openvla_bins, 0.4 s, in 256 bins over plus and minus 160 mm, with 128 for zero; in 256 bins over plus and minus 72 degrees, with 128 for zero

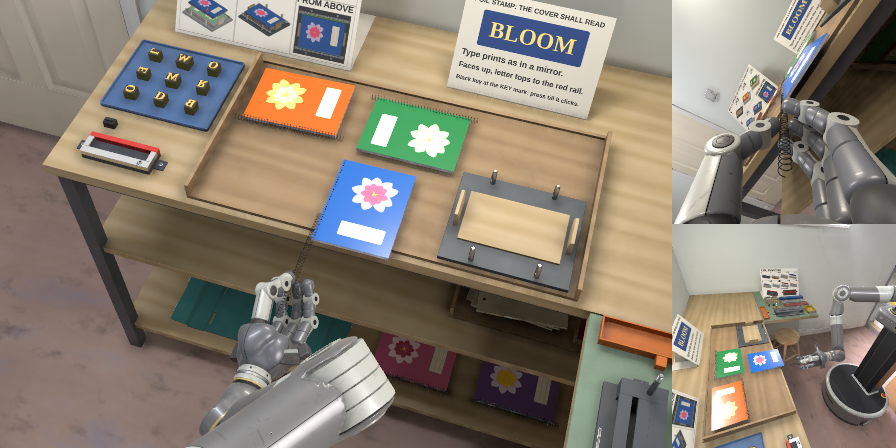R -80 114 1508, 31 -77 56, 47 63 62, 8, tips 0 -16 176, 30 6 176, 0 15 179, -30 3 176. Base. Camera 1303, -1 -59 -81

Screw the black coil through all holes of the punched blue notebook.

128 128 128 127 129 127 8 128 121 131 128 128 128 128 138 131 128 128 128 128 128 128
